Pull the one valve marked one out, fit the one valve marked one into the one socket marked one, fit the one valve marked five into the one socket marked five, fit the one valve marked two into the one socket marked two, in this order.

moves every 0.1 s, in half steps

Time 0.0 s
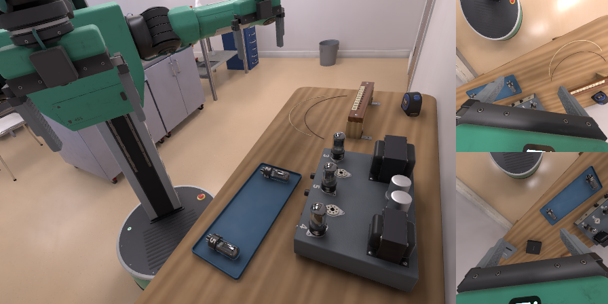C537 R444542326500600500592500540110e351499322 L513554427499600499592501540110e526540509

R497498502 L497498502
hold
L497498500
L499500498500498500500
L500500497
L503502498497496500500
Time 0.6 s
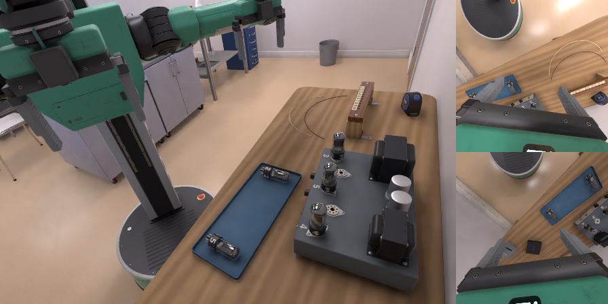C537 R444542326500600500592500540110e351499322 L514554426499600499591501541110e526540508

L503504498496496501500
L505506496497494502500e499512496
L505506494498494501500e504516495
L507508490497492502500e502512496
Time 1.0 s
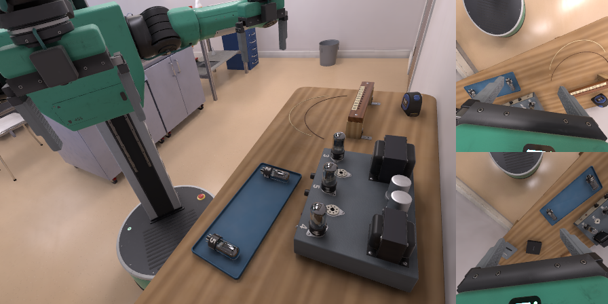C537 R444542327500600500592500540110e351499322 L515556425498600497589503545110e526542508

L507510490497492502500e500508497
L509510491496492501500e499510496
L509512489496492501500e502518499
L511514487495490504500e501518494
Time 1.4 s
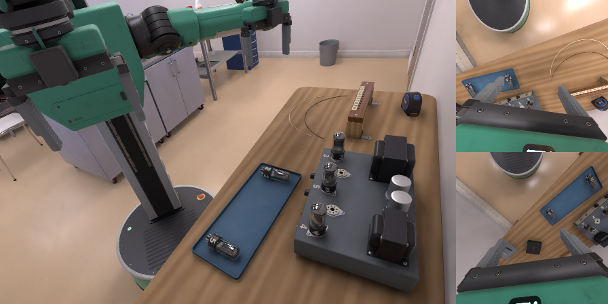C537 R444542327500600500592500540110e351499322 L518559422497600494587506550110e526545508

L511516485495490504500e501516494
L511518482495490504500e501514494
L510520480495490504500e503522493
L512520479494488502500e502522486
